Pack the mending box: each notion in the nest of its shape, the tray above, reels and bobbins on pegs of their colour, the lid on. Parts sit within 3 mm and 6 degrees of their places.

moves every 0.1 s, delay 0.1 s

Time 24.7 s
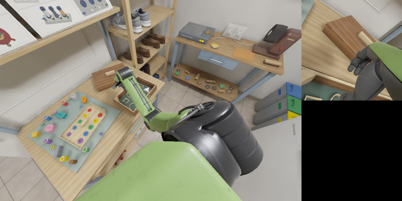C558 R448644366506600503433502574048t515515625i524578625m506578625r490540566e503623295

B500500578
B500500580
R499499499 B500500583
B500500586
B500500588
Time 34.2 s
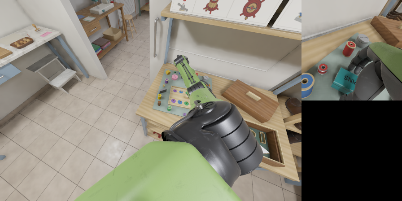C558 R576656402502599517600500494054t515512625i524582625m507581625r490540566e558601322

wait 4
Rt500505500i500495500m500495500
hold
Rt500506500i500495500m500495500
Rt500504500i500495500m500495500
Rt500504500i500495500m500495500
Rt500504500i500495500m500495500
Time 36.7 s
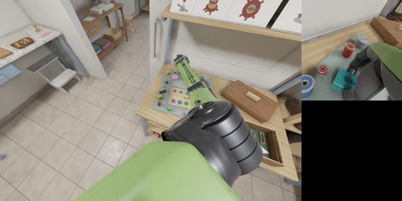C558 R576656403502599517600499494031t515523624i524569625m506569625r490541559e558602322

R499475499e501479500
R500477499r500501499e501479500
R500481500e500479499
R500489500e499484499
Re499493499
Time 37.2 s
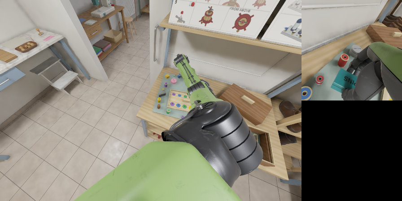C558 R576655403502599517600499494031t515523624i524570625m506569625r490542557e558602322

R500500500500500500500
hold
hold
R495499492500500499500
R490498483499500497500
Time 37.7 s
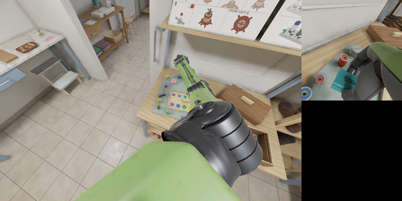C558 R576656402502599517600499494031t515523624i524570625m506569625r490542557e558601322

R486497474498500496500
R484495469498500495500
R481495464499498495500
R480495460500495495500
R479495458501492496500
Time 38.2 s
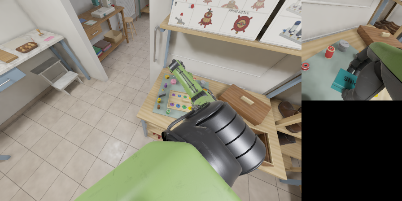C558 R568654387509598515600491496031t515523624i524570625m506569625r490542557e564607313

R479494457502489497500
R479494456501485498500
R480495456500483499500
R481495458500484500500
R482495461499485501500
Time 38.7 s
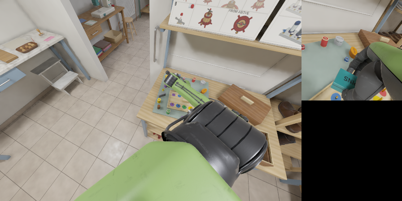C558 R558651365510597521597486520031t515523624i524570625m506569625r490542557e577611297

R484496466499486502500
R486497471499488502500
R492498483
R496500494499498501500
hold
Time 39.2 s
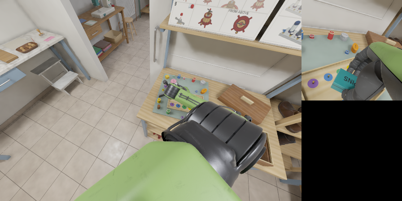C558 R551649351504598521592488538031t515523624i524570625m506569625r490542557e586609287

R499500500499500500500
hold
hold
hold
B500500495
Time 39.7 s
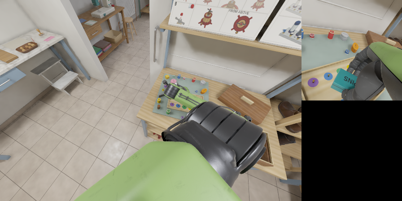C558 R551649351504598520592489538031t515523624i524570625m506569625r490542557e585609287

B500500485
R500500500 B500500472
B500500461
R501500499 B500500451
B500500442
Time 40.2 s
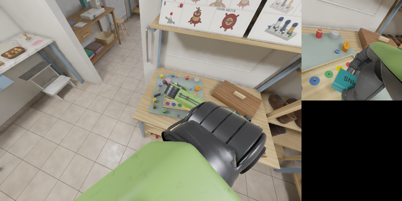C558 R551649351504598520592489538031t515523624i524570625m506569625r490542557e584609288

B500500434
B500500427
R501499499 B500500423
B500500419
B500500418
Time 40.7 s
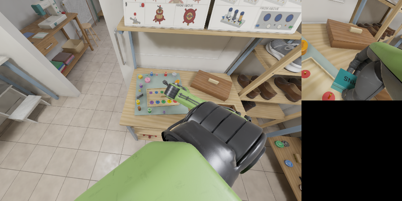C558 R551649351504598520592488538031t515523624i524570625m506569625r490542557e583609289

R500500500 B500500418
B500500420
B500500423
B500500428
B500500435
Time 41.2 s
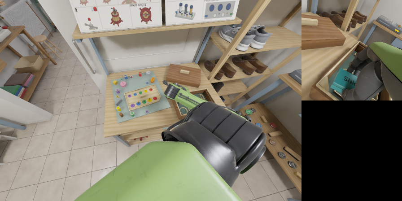C558 R551649351504598521592489538031t515523624i524570625m506569625r490542557e583609289

B500500443
B500500452
R499499500 B500500462
B500500474
B500500486
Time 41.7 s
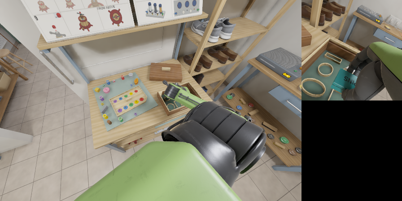C558 R551649351504598521592489538031t515523624i524570625m506569625r490542557e585609288

R499499501
hold
hold
hold
hold
R500508496500499501500
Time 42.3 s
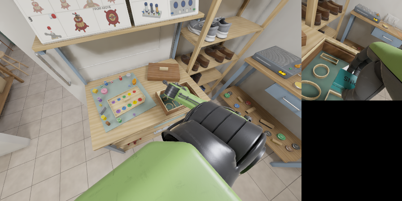C558 R551649351504598520592489538031t515523624i524570625m506569625r490542557e585609287

R499517494499497503500
R500525495499497504500
R501528498499498504500
R501527500498499504500t502512498i499493499m500493498r500501499
R500523500498500503500
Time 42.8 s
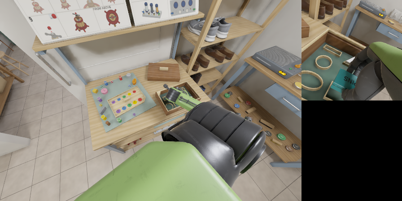C558 R551658349498598519591494541031t515523624i524570625m506569625r490542557e586610283

R499518500499500503500
R500513500499500502500
R500509500
R500506500
R500505500500500501500
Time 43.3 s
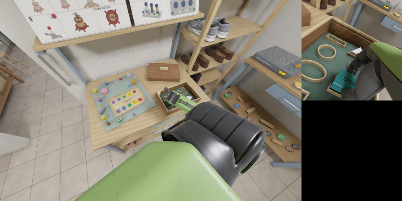C558 R551667349494598516591499541031t516522625i523569626m506569625r490543556e584613280

R500505500
R500505500
R500504500499500500500
hold
R499501500
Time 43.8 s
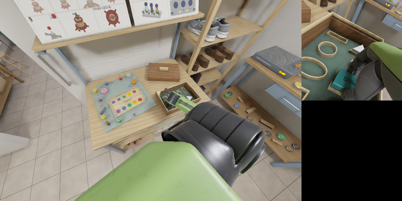C558 R551670350493599515591500541031t516522625i523569626m506569625r490543556e584613279

hold
hold
Rt500507499i500497499m500497499
Rt500501500i500500501m500499500
Rt500499500i500502500m500502500
Rt500497500i500503500m500503500
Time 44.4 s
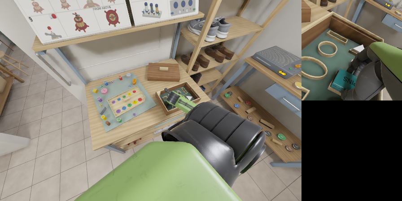C558 R551670350493599515591500541032t516522625i524570626m507569625r490543556e583613279

Rt500496499i500504499m500505500
R500501500t500495500i500506500m500507501r500499502
Rt500497500r500499505
Ri500503500m500503500r500499506
Rt499501500r500499505
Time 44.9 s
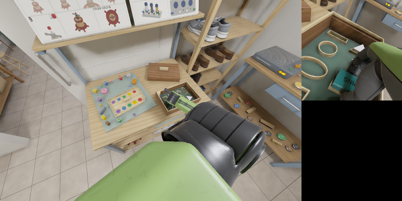C558 R551670350493599515591500541045t516516625i524576626m507576626r490542558e583613279

R500500499r500499505
R500496499501500500500r500498504
R500488500502499499500r500499503
R498478501502498497500
R496469502502497496500
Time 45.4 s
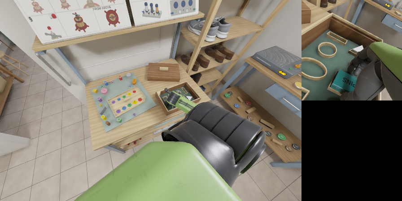C558 R551668349493598517591499542045t515517625i524577626m507577625r490540565e585612279

R490463506502495496500
R482460511502493497500
R474461518501491498500
R468464523499490500500
R463469526498488501500
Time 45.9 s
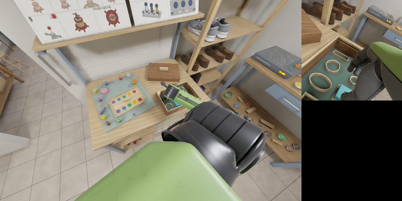C558 R545650354497598519586493551045t515517625i524577626m507577625r490540566e583611287

R461474528498486502500
R460477530498485502500
R459480530498483502500
R458482530498482502500
R458483530498481501500
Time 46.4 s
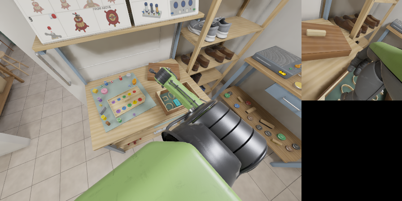C558 R524636369490599514570497571045t515517625i524577626m507577625r490540566e564617300

R457484530499481501500
R457485530500481501500
R457485530500482501500
R456484530500483501500
R456484530500484501500
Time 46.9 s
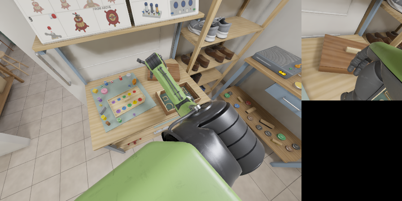C558 R502628385485599506543500590045t515517625i524577626m507577625r490540566e542617311

R457484530501485501500
R459484529501486501500
R463484526501488500500
R467484523501489500500
R471485519501491500500
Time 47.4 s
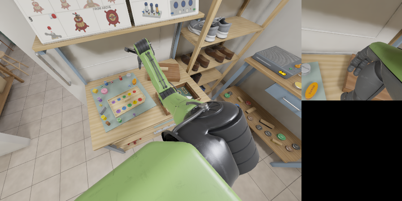C558 R480619400483599502517501598045t515517625i524577626m507577625r490540566e521608321

R480489513501494500500
R491495506
hold
hold
hold
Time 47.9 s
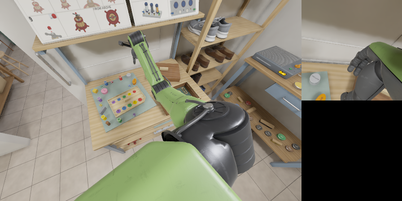C558 R472614406483599501508500600045t515517625i524577626m507577625r490540566e513602325

R499500500500500500500
hold
R500503500e500503500
R500508500e500509500
R500515500e500515500
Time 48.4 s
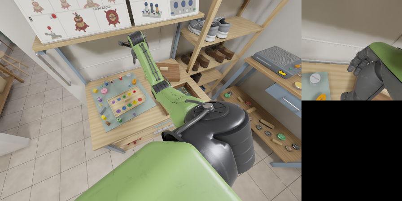C558 R472615406483599501508500600045t515517625i524577626m507577625r490540566e513602325

R500520500e500520500
R500525500e501523499
R500527499e501525498
R500526499e501524499
R500523500e500523499
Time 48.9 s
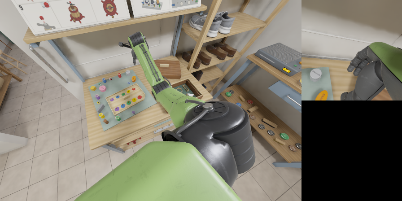C558 R472616406483599501508500600045t515517625i524577626m507577625r490540566e513603325

R500521500e500521500
R500519500e500520500
R500518500e500520500
R500520500e500521500
R500521500e500521500
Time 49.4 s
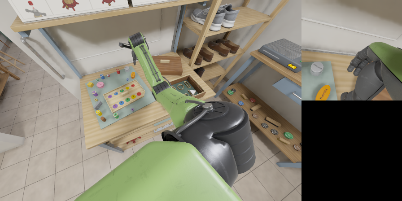C558 R472616406483599501508500600045t515517625i524577626m507577625r490540566e513604325

R500521500e500521500
R499521500e500521500
R499520500e500521500
R500521500e500521500
R500520500e500521500
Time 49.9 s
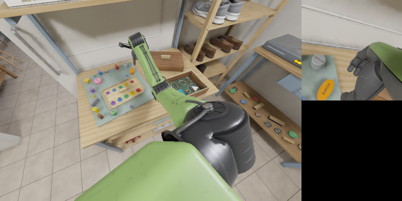C558 R472616406483599501508500600045t515517625i524577626m507577625r490540566e513603325

R500521500e500521500
R500519500e500521500
R500515500e499519502
R500508500e499512502
hold
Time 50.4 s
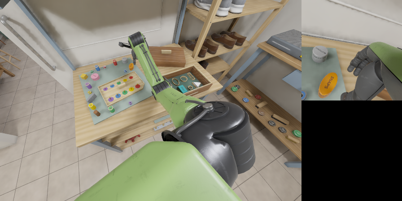C558 R472615406483599501508500600045t515517625i524577626m507577625r490540566e513602325

hold
R500501499
hold
hold
R493499505501496499500t500494500i500506500m500506500
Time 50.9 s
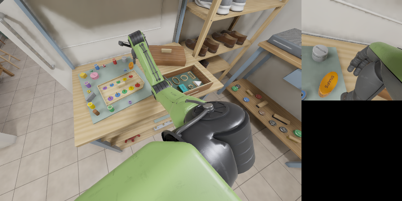C558 R472614406483599501508500600045t515517625i524577626m507577625r490540566e513602325

R486498511501492498500t500492500i500508500m500508500
R480496516502489496500
R477495519503486495500
R475494521504484494500
R473494522504483494500
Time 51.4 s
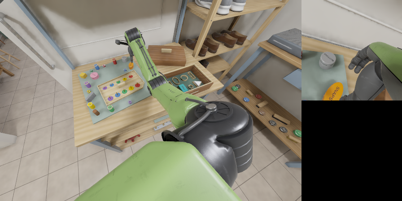C558 R465613412488599501493498600060t515510625i524585626m507584625r490540566e507595328

R474494521504485494500
R476494520504487495500
R480495516505489497500
R485496512505492498500
R491498507503495499500
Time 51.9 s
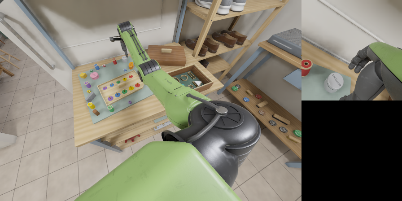C558 R453610422497600506467493594060t515509625i524585626m507585625r490540566e497577334

hold
hold
hold
hold
hold
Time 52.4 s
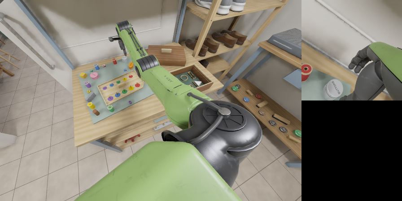C558 R450610424497600508463491592060t515509625i524585626m507585625r490540566e496574334

R501501500
hold
R501500500
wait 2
R496508499
R492516499500499501500
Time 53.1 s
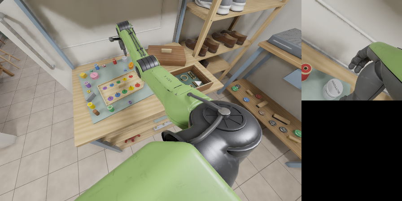C558 R451610424497600508463491592060t515509625i524585626m507585625r490540566e496574334

R493522499
R497522500
R500521499
R500516500
R500511500
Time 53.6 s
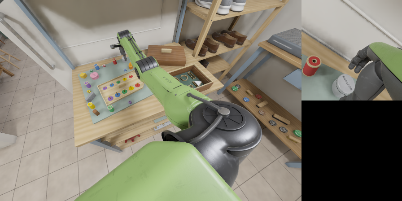C558 R448621424497600508462491592060t515509625i524585626m507585625r490540566e495575334

R499507500
hold
R500501500
hold
hold
R500500500
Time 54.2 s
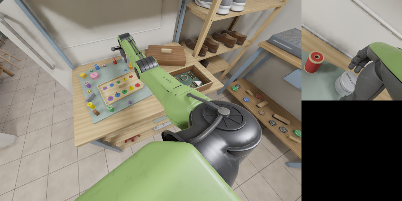C558 R448624424496600508462491592060t515509625i524585626m507585625r490540566e495574334

Rt500503500i500496500m500496500
Rt500504500m500495500
Ri500496500m500495500
Rt500504500i500495500m500495500
Rt500503500i500495500m500495500
Rt500504500i500495500m500495500
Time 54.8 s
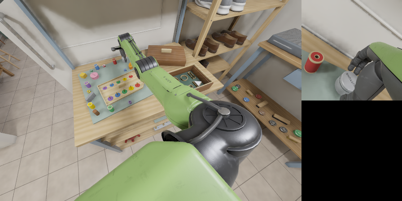C558 R448624424496600508462491592049t515514625i524579626m507578625r490540566e495574334

Rt500504500i500494500m500495500
Rt500504500i500494500m500495500
Rt500505500i500494500m500495500
Rt500505500i500494500m500495500
Rt500500499i500499500m500495500
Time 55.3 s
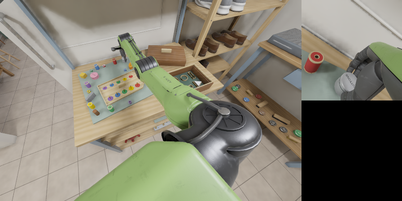C558 R448624424496600508462491592037t515518625i524571626m507570625r490540566e495574334

Rt500505499i500497499m500499499
Rt501510498i499496499m500498499r500500498
Rt501512498r500500497
Ri499495499m500497499
Rm500496499r500500497
Ri500494499r500500497
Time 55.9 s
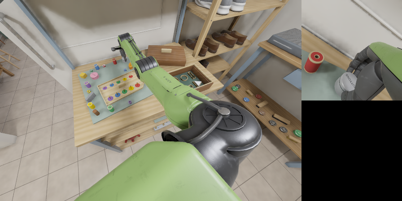C558 R448624424496600508462491592036t515520624i524571626m507570625r490540563e495574334

hold
Rr500500497
R500499500
R500491500
R501482500500501500500t501509499r500501498
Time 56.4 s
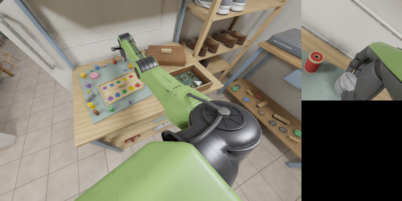C558 R448623424497600508462491592036t515520624i524571626m507570625r490540559e495574334

R507476499499503501500
R516476499499506501500
R531480498499510501500r500501499
R544485497499512501500
R554490495499514500500
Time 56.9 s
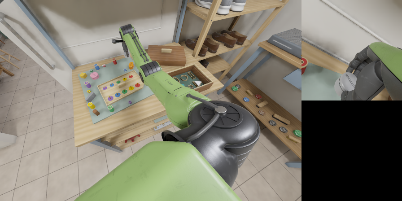C558 R458612423496600508472492596036t515519624i524570626m507570625r490542557e499580333

R557493495500515499500
R557497495500515499500
R558498495500516499500
R558499495499517499500
R558500495499518499500
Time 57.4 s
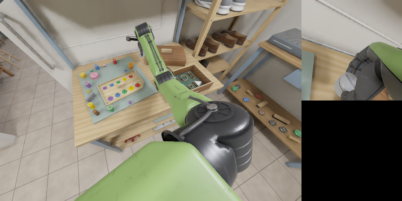C558 R487610421498600509499491600036t515519624i524570626m507570625r490542556e517593332

R558500495500519500500
R558500495500520499500
R558500496499520499500
R556499496499519499500
R551498496500518499500
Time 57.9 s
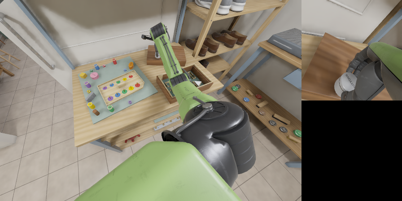C558 R516610418501600508533492594036t515519624i524570626m507570625r490542556e535596331

R546498496500517499500
R540498496500515499500
R533498496500512499500
R520498497500507499500
hold
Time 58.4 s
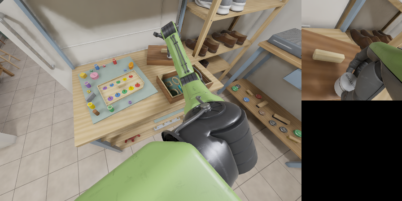C558 R537609417505600507557491582036t515519624i524570626m507570625r490542556e548594331

R501500499
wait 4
R500499499
hold
hold
hold
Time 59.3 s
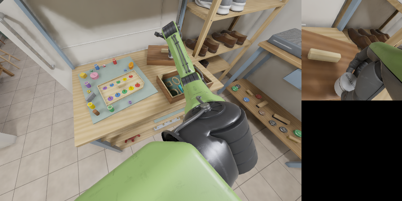C558 R538608416505600507557491582036t515519624i524570626m507570625r490542556e549594330

R500499500
R500496500e500496500
R500491499e500491500
R500486499e500486500
R499482499e500482500
R499478500e499478500
R500474500e499476501
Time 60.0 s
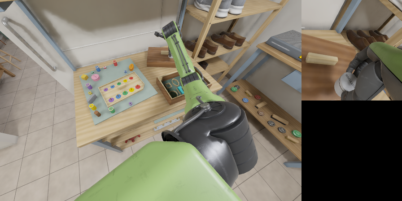C558 R538608416505600507557491582036t515519624i524570626m507570625r490542556e549594330

R500472500e499476502
R500475500t502510499i498494499r500501499e500478501
R500478500e500479500
R500479500e500479500
R500478500e500479500
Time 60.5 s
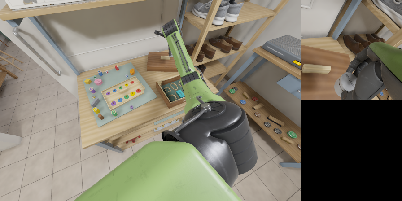C558 R538607416505600507557491582036t516519625i523571626m507570625r490543556e549593331

R500479499e500479500
R500479499e500479500
R500479500e500479500
R500479500e500479500
R499480500e500479500
